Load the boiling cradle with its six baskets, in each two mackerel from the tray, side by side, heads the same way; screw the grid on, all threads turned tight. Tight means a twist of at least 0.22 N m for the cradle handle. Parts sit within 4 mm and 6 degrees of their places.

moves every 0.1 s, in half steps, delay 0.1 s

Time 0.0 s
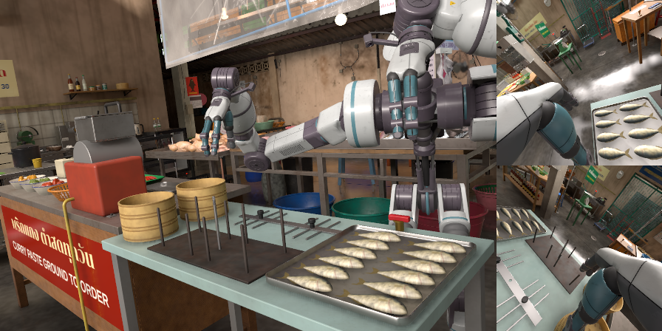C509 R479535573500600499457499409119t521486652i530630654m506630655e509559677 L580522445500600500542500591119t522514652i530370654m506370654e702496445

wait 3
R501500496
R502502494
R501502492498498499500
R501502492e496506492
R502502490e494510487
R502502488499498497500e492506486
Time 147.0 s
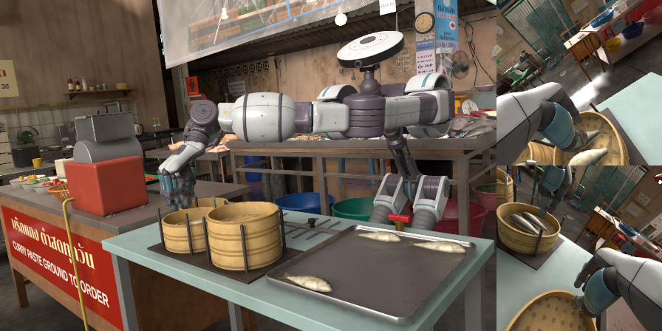C509 R439578581500600499429500430018t522538653i530577655m505577654e480521714 L450567520500600500570500571008t522462654i524422655m508446593e584521530

L501506502
hold
hold
hold
L500508500
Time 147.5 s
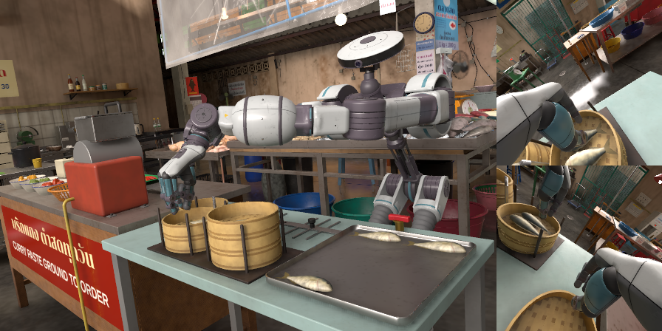C509 R439578581500600499429500430018t522538653i530577655m505577654e480521714 L450568520500600500570500571008t522462654i524422655m508446593e584522530

L498520501
L498538501
L498548501
L500548500
L500536500501500502500e505514496
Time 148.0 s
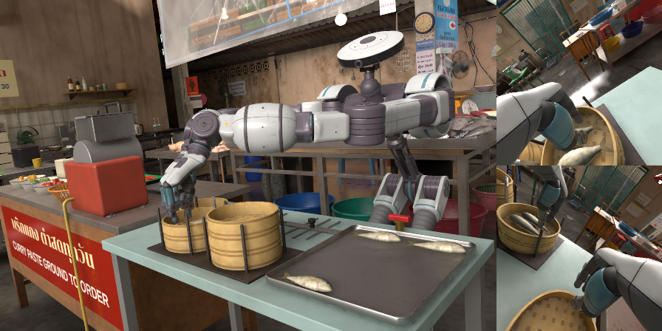C509 R439578581500600499429500430018t522538653i530577655m505577654e480521714 L450576521500600500570500571008t522462654i524422655m508446593e584526530

L500524500
L502516499
L500510500
hold
L500510500
Li500500499
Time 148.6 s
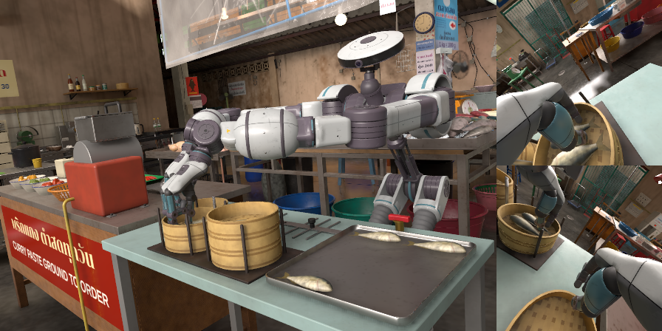C509 R439578581500600499429499430018t522538653i530577655m505577654e480521714 L450580520499600501570500571008t522462654i524422655m508446593e585528529

Lt500500499
L500508500i499500499
L499504498i499500500
L499500498i500499500
L497500497t500495499i500503499m500500498
L497500497t501491498i501507498m500501496
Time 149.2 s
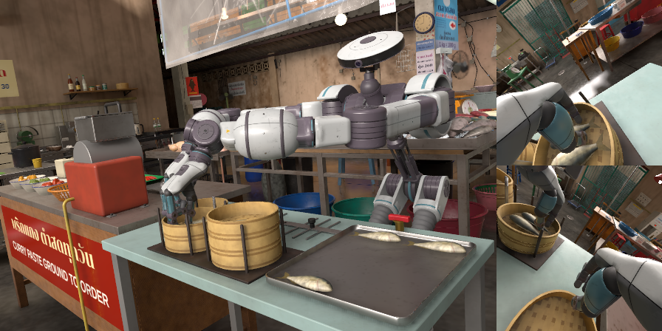C509 R439578581500600499429500430018t522538653i530577655m505577654e480521714 L450580520499600501570500571008t521463653i524423654m508446593e585528530

Lt501489498i501508498
L500494503m500500496
L503484503t500499500i500500501m500500496
L504468505t499504501i499497501m500500496
L504450502t499510502i499492502m500500503
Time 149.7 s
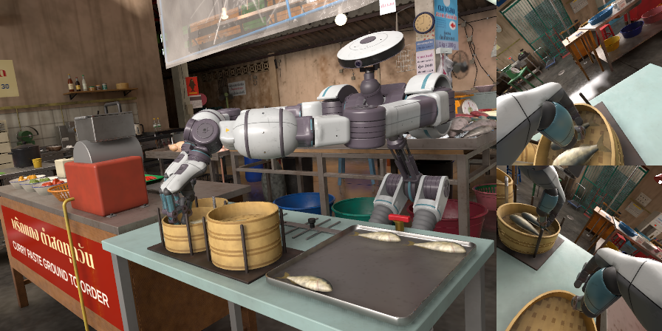C509 R439578581500600499429500430018t522538653i530577655m505577654e480521714 L449579520499600501570500571000t523452651i525430652m509446587e584528530

L501446502i499493502m500500504
L500460500
L498482501m500500503
L499494498
L499496498m500499503
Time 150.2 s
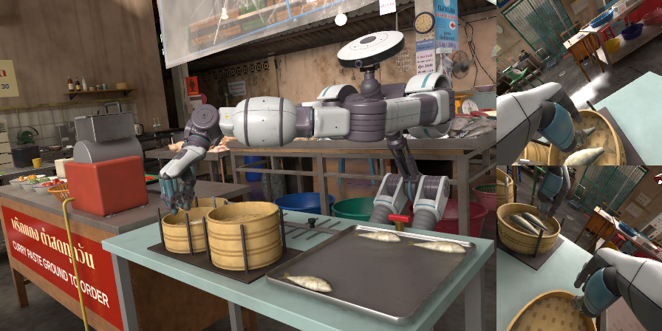C509 R439578581500600499429500430018t522538653i530577655m505577654e480521714 L450569521499600501570500571007t521462653i523421655m509446590e585523530

hold
hold
hold
hold
L504488499t500504501i500497500e506486495
L512474495t500507501i499493500
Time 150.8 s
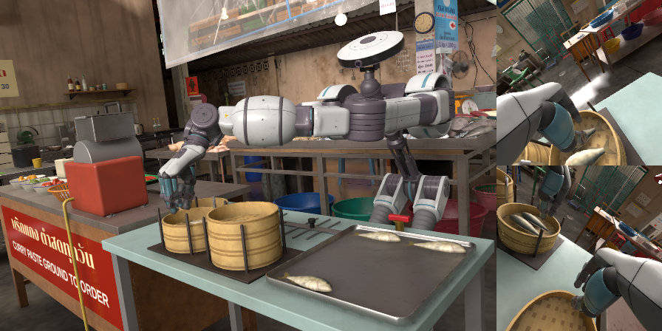C509 R439578581500600499429500430018t522538653i530577655m505577654e480521714 L450568521499600501570500571008t522462653i523421655m509445593e584523530

L532452489t500508500i499493500
L554442481
L578442469
L593450465e583478431
L603466462e592484429
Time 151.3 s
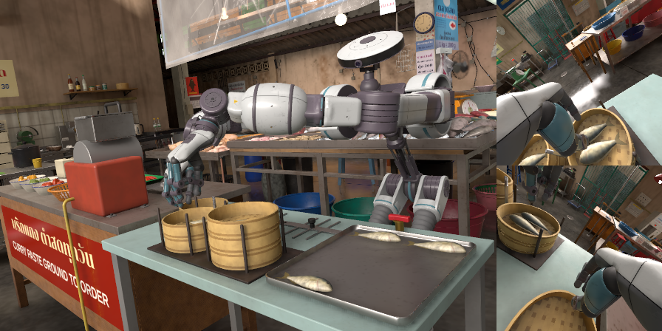C509 R439578581500600499429500430018t522538653i530577655m505577654e480521714 L460557517499600500570501571020t521470653i523414655m509445593e593518521

L609476462e599490432
L610490461e599502437
L609494460e601504443
L609504460e603506449
L610510461
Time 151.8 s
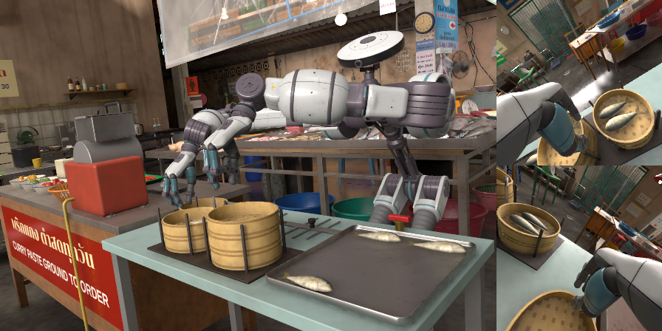C509 R439578581500600499429500430018t522538653i530577655m505577654e480521714 L486551507498600500570501571020t521471653i523414655m509445593e619516504

L610514461502498499500
L610520461
L609524460e608514471
L608528461e607512476
L608530461e607514482
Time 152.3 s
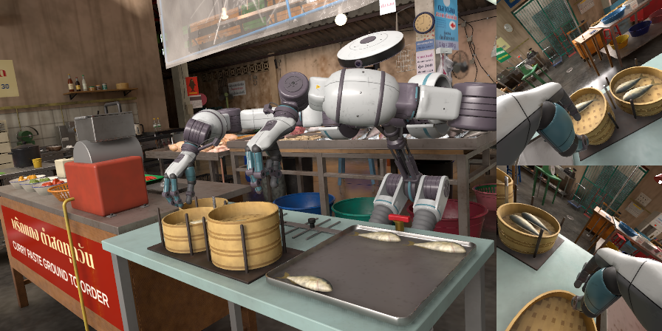C509 R439578581500600499429500430018t522538653i530577655m505577654e480520714 L514555498498600500570501572020t521471653i523414655m509445593e646520494

L607532464e611518487
L606532462e610516492
L606534462e607518498
L605534461500498497500e608516502
L603534462e607514508
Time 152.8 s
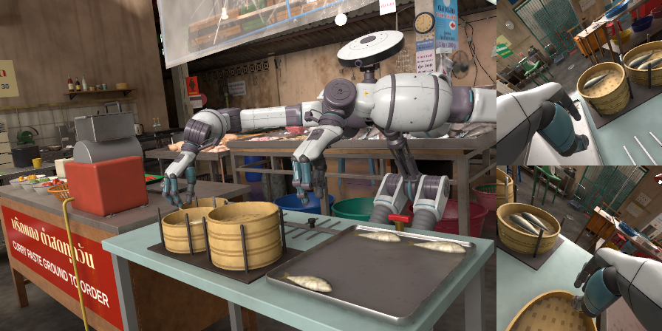C509 R439578581500600499429500430018t522538653i530577655m505577654e480520714 L541563488499600500570501572020t521471653i523414655m509445593e674524491

L604534463e607512513
L604534463502500499500e608508518
L606534462e607508523
L605532461e605506527
L605528461e605504533
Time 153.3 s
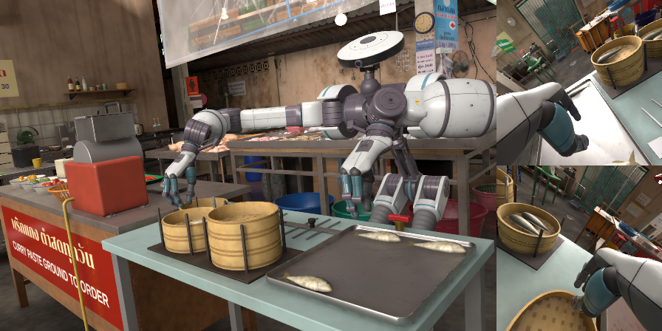C509 R439578581500600499429500430018t522538653i530577655m505577654e480521714 L567572479499600500569500572020t521471653i523414655m509445593e702527495

L606528462e600500537
L606524462e598496541
L604526463502498499500e595496543
L590520468
L572516474
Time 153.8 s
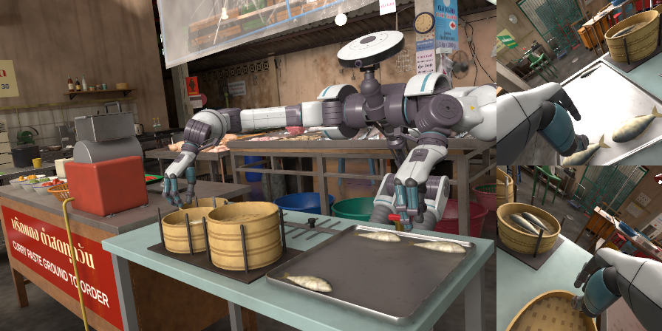C509 R439578581500600499429500430018t522538653i530577655m505577654e480520714 L594579469500600500569500572020t521471653i523414655m509445593e727527505

L547512485
L526506491
L512504495
hold
L502502499
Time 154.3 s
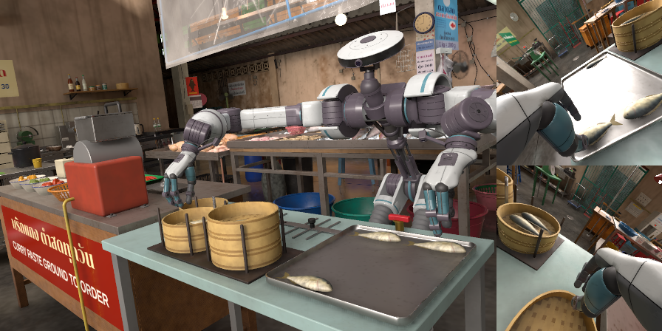C509 R439578581500600499429500430018t522538653i530577655m505577654e480520714 L605581465500600501569500573020t521471653i523414655m509445593e737526510

L500500500
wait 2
L492502506
L481504515
L469508528498498501500
L463514533
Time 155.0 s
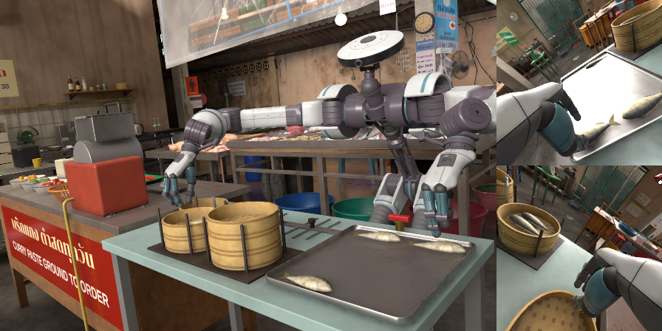C509 R439578581500600499429500430018t522538653i530577655m505577654e480520714 L604582466500600501569499573020t521471653i523414655m509445593e736527509

L469526528500498500500
L481538515
L497542503
L506536495
L516524484
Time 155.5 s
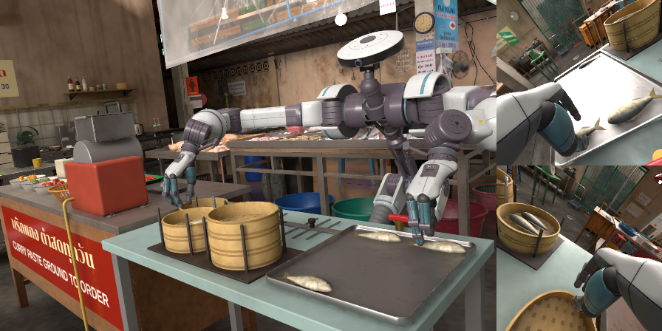C509 R439578581500600499429500430018t522538653i530577655m505577654e480520714 L598589471500600501568500574020t521471653i523414655m509445593e731529507

L523510478
L528504474
L530504473i500499500
L524506475
L519508482
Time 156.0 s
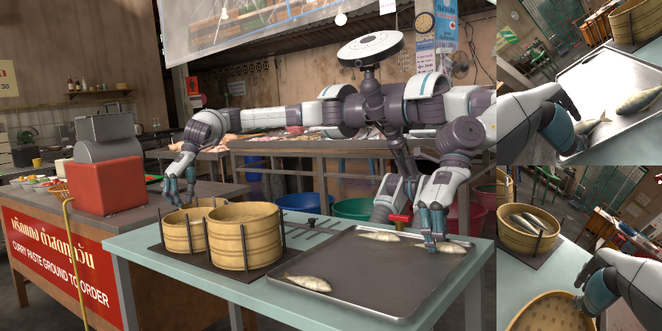C509 R439578582500600499429500430018t522538653i530577655m505577654e480520714 L603591466499600500568500574020t521471653i523414655m509445593e735529509

Li499498500
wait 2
Lt500499500i499500500
Lt500495500i500504500
hold
Li501505500
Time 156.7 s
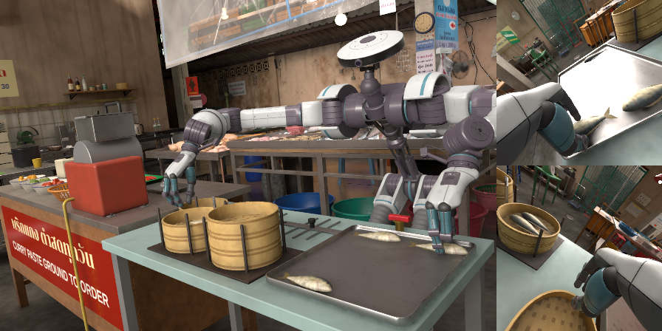C509 R439578582500600499429500430018t522538653i530577655m505577654e480520714 L606592464499600500568501574019t522470653i522414655m509445593e737529510

Lt500498499i500503499
Lt500494498i501507498m500500497
Lt500489497i501511497m500501496
Lt501489498i502511498m500501496
Lm500500496
Lm500500496
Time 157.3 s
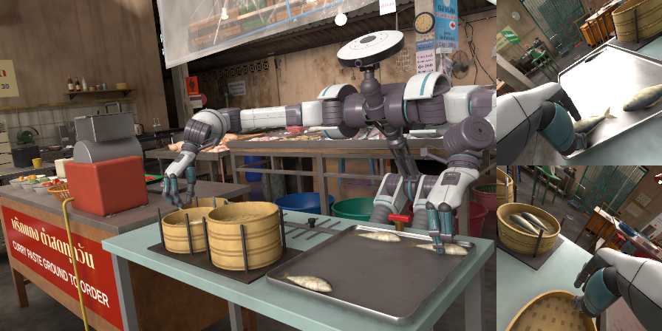C509 R439578581500600499429500430018t522538653i530577655m505577654e480520714 L606592464499600500568501574015t521466652i523417654m509446589e737529510

L501504502i501511498m500500496
L501494502t501490498m500500496
L498480501
L494460502500500500500t501491498i501510498m500500496e497486497
L484446506t501495499i501506499
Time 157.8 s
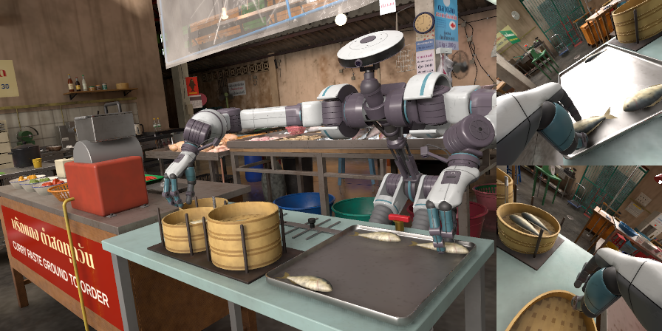C509 R439578581500600499429500430018t522538653i530577655m505577654e480520714 L606590464499600500568500574014t522466653i523417655m509446583e737529510

L461434509498500501500t501496499i501505499m500499498
L433432513496502501500t501495499
L413436517496502501500
L404442519496502501500t500495499m500500501
L401450522496502501500t500494499i500506499e413492460
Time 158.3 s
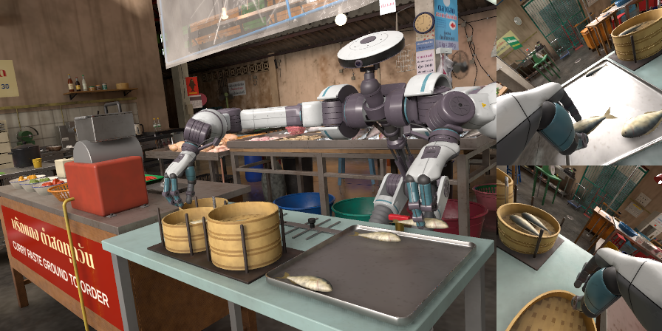C509 R439578581500600499429500430018t522538653i530577655m505577654e480521714 L594575466498600498568503573015t522467653i523417655m509445580e727527505

L398452521493502501500t501492498i501507498m500500499
L398456521t501493499i501506499
L397460523496502501500t500495499i500505499m500499500
L396464521494502502500i500505499m500500501e399490474
L394466522494502502500e397486479
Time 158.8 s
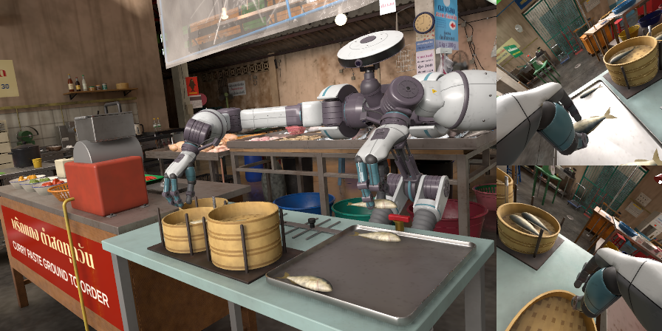C509 R439578581500600499429500430018t522538653i530577655m505577654e480520714 L569563472498600494569506572016t522467653i523417655m509445580e703526496

L394468522494502502500m500500501e395486483
L393472524494502502500m500500501e396490487
L393476524494502502500t501494499e396490493
L393482524494500502500t501495499e392490498
L391488522494500502500t501494499i501506499e393492502
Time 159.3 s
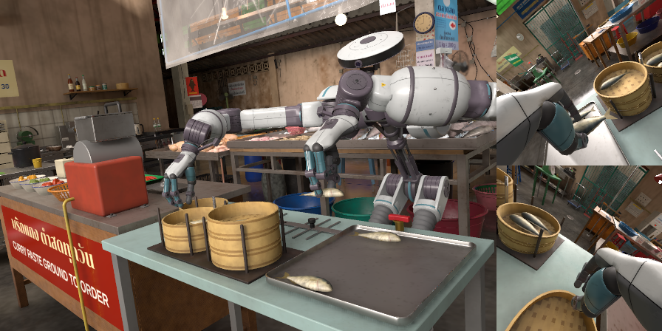C509 R439578581500600499429500430018t522538653i530577655m505577654e480521714 L541555477496599490570510571015t522467653i523417655m509445581e676522491

L390494523494502502500t500493498i501508498m500500499e397496507
L390500523494502502500t500491498i501509498m500500498e394498512
L395506524494502502500t500490498i501510498e402500516
L410516520494502502500t501489498e417506516
L432520515i501511497m500499499e439508514
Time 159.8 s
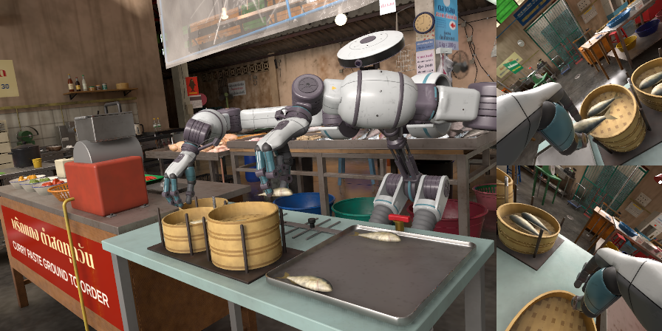C509 R439578581500600499429500430018t522538653i530577655m505577654e480520714 L514554483495599486571513570015t522467653i523418655m509445580e649521494

L458520509497500503500t502488498i502512497
L480514504
L493508501t501491498i501508498
L497504500t500495499i500505499
L497502500498502501500m500501501
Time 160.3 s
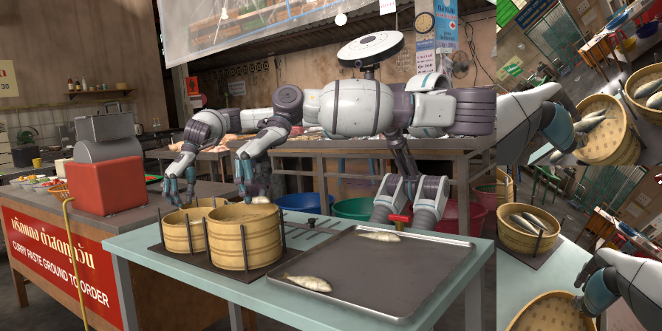C509 R439578581500600499429500430018t522538653i530577655m505577654e480520714 L503558485494599484571515569015t522466653i523418655m509444579e640523496

Lt500494499m500501502
hold
hold
R499510498 L497508503500496500500
R499524496 L494518505500494500500
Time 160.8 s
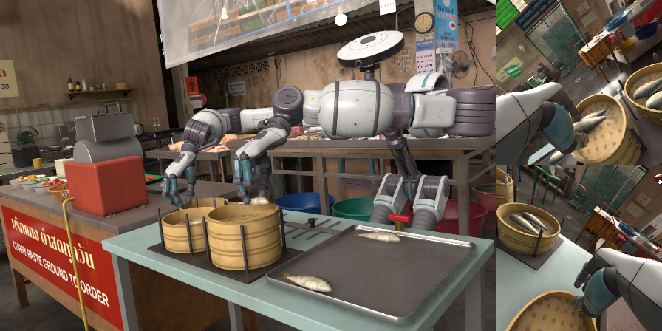C509 R439578581500600499429500430018t522538653i530577655m505577654e480520714 L503559485494598484571516568015t522467654i523418655m509445581e640523496

R499540496 L491534505500494500500
R499548498 L493540501498496501500
R500542500 L497536500
R502530499e499504496 L500520500
R503516500 L501510502
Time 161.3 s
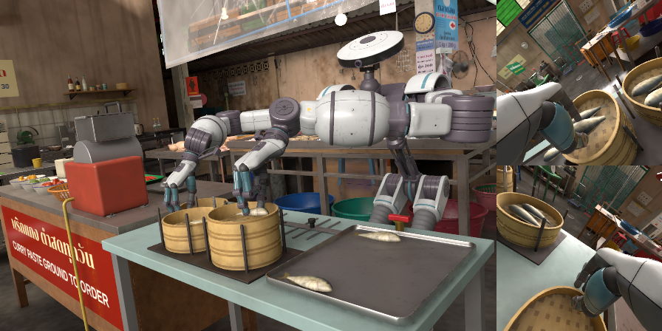C509 R439587581500600500429500430018t522538653i530577655m505577654e480524713 L501566486494598483569517571015t522467654i523418655m509445581e638527497

hold
L500504500
hold
hold
hold
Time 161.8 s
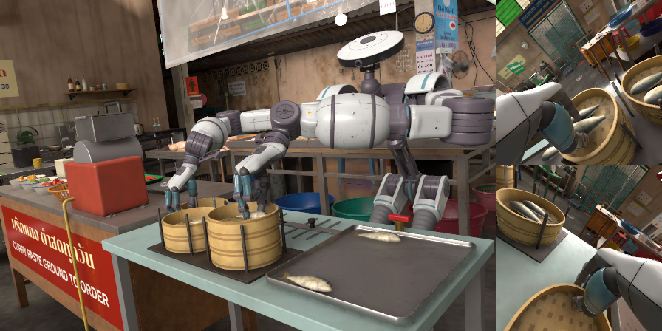C509 R439589581500600499429500430018t522538653i530577655m505577654e480524713 L501568486494598483569517571015t522467654i523418655m509445581e638528497

L500498500502498499500
L500498500502496499500e496490501
L500498500502496499500
L500500500
L500500500500498500500
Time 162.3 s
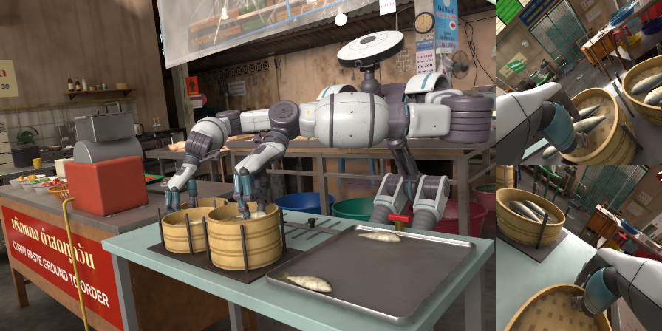C509 R439589581500600499429500430018t522538653i530577655m505577654e480524713 L501567486495599484567516572015t522467654i523418655m509445581e637527497

hold
hold
Lt501495499i501504499m500500501
Lt500498500i500501500
Lt500501500i500499500m500500499
Lm500500499
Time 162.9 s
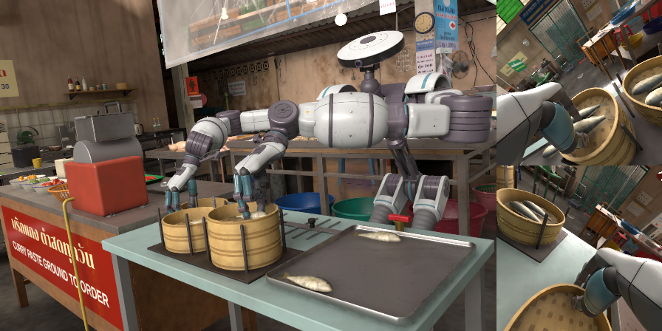C509 R439589581500600499429500430018t522538653i530577655m505577654e480524713 L501567486495599484567516573016t522467654i523417655m509445581e637527497

Lt500502500i500499500m500500501
Lt500504500i500496500m500501506
Lm500500507
Lm500500508
Lm500500506
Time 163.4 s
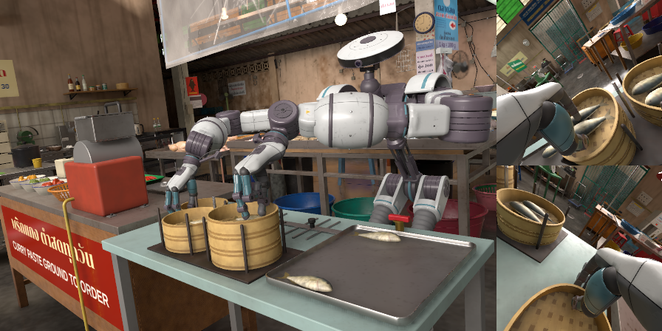C509 R439589581500600499429500430018t522538653i530577655m505577654e480524713 L501567486495599484567516573021t522471654i523413655m509445587e637527497

Lm500500503
Lm500500502
hold
Lm500500502
L500492500
L500480500
L500464500
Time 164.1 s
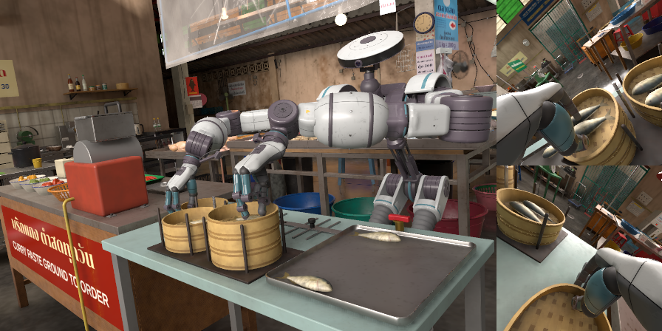C509 R439589581500600499429500430018t522538653i530577655m505577654e480524713 L501567486495599484567516573021t522471654i523413655m509446593e637527497

L500456500
L498458501
L498470501
hold
L500496500
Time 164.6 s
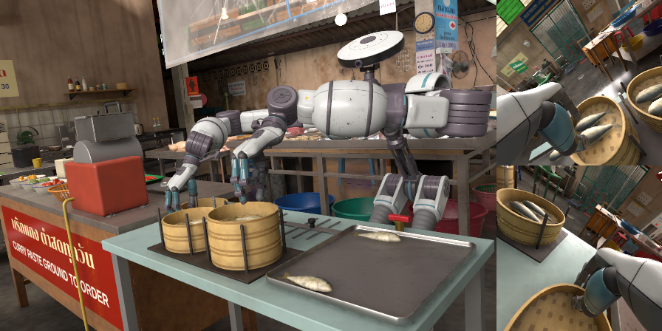C509 R439589581500600499429500430018t522538653i530577655m505577654e480524713 L501558486495598484567516573021t522471654i523413655m509446593e636523497

hold
hold
L491500508t500495500i500504500e490492503
L479500515503500500500t500494500i500506500
L456500528504502499500t499494500
L436502539506502498500t499495500i500505500
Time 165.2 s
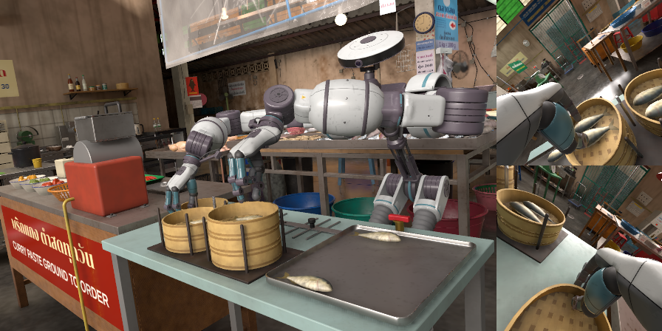C509 R439589581500600499429499430018t522538653i530577655m505577654e480524713 L499557488495599485567515573014t522466654i523417655m509446593e634522498

L420504550506502498500t500497499i500504499m500500499e417494534
L411504555507502499500t500499500i500502500m499500500e414492540
L408504558507502499500t500498499i500502499e409494546
R500500500 L410508558509502498500t501494499i501506499m500500498e410502551
L410512558509502498500t500499500i500501500m501500500e409502556
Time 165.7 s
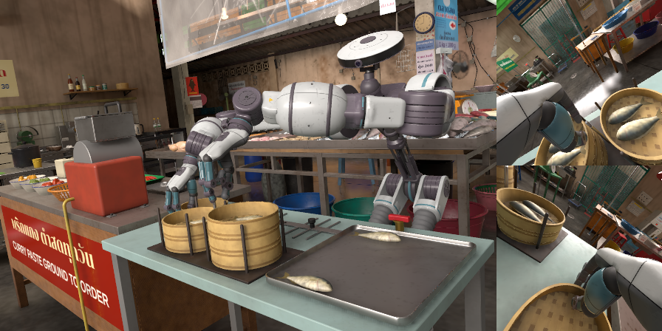C509 R439589581500600499429500430018t522538653i530577655m505577654e480524713 L478559501497600492568508573007t521462653i523422654m508446593e614521507

L409516556507502499500t500497499i500503499m500500499e413504561
L411522555507502499500t500503501i500497501m500500501e414506565
L415524554506502501500e418508567
L429528546504502499500e434512562
L445526534503502500500e450510549
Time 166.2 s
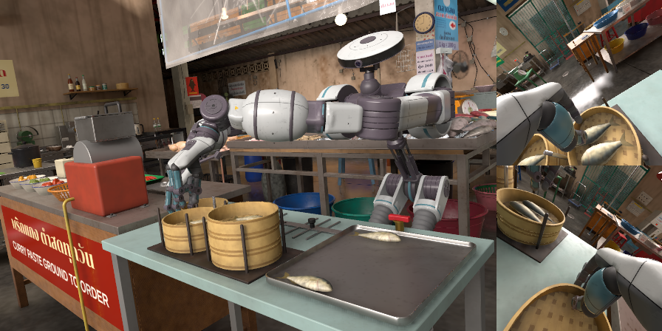C509 R439589581500600499429500430018t522538653i530577655m505577654e480524713 L455563516499600499570502572007t522462653i524422655m509446593e592522523

L468524518e472510528
L485516507501500502500
L496510501
L498506501
hold
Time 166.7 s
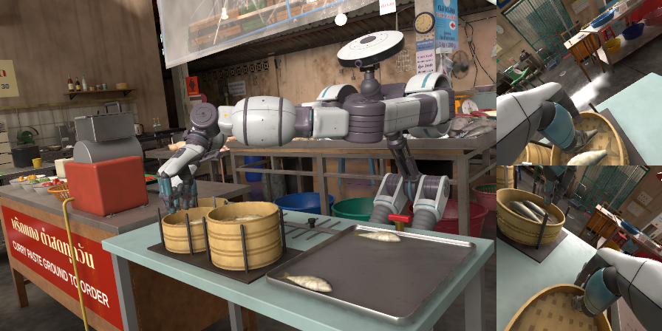C509 R439589581500600499429500430018t522538653i530577655m505577654e480524713 L449568519499600501570500571008t522462653i524422655m509446593e584524530

hold
hold
hold
L500508500
L500520500
L500538500
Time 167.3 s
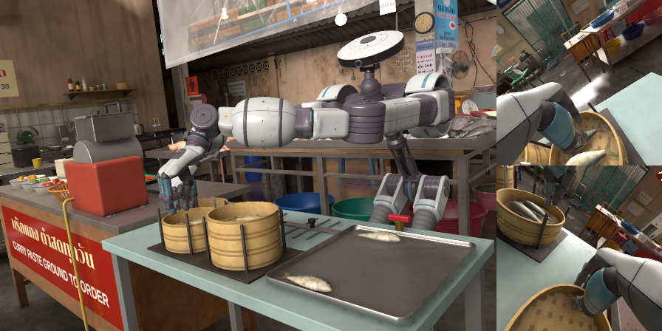C509 R439589581500600499429500430018t522538653i530577655m505577654e480524713 L449569520499600500570500571008t522462653i524422655m509446593e584524530

L499548498500502500500
L499546498
L500536500
L500524500
L500516500
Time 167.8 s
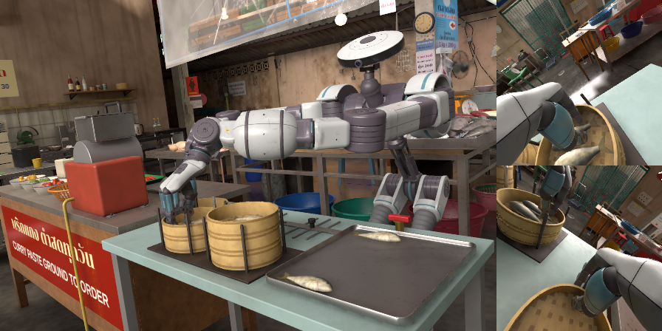C509 R439589581500600499429500430018t522538653i530577655m505577654e480524713 L449579519499600501571500571008t522462653i524422655m509446593e584530530

L500510500
Li499499500
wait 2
L500504500t500501500
L501502502e503492497
L503500503
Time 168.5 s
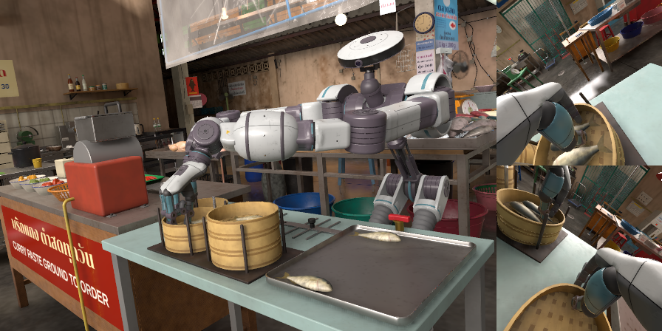C509 R439589581500600499429500430018t522538653i530577655m505577654e480524713 L449580520499600501571500571008t521462653i523422655m509446593e584531530

L504500505
L505500506
L505500506
hold
L500498500
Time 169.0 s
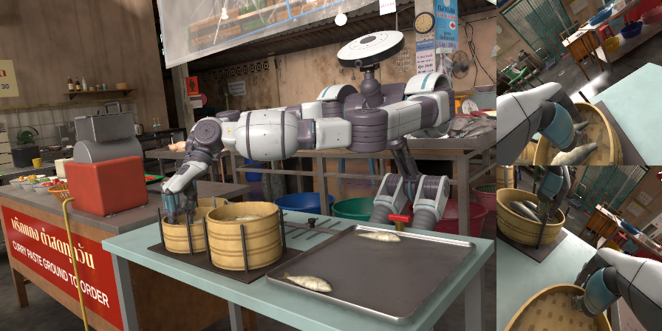C509 R439589581500600499429500430018t522538653i530577655m505577654e480524713 L450580521499600500571500571009t521463653i523421655m509446593e585530529

L497490497
L496476495
L496458498
L499446498
L500454500
